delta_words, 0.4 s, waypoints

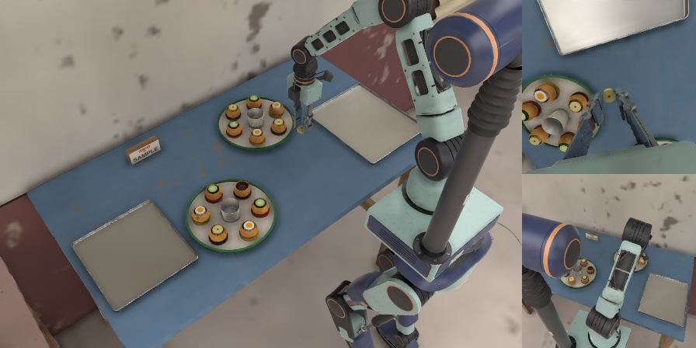R 119 1123 1214, 1 100 0, 62 0 -78, 29. Base. Camera 1217, -1 75 67, 100 1 0

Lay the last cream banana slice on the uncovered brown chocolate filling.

R left 69 near 78 tipaway 0 close 1 B500500500
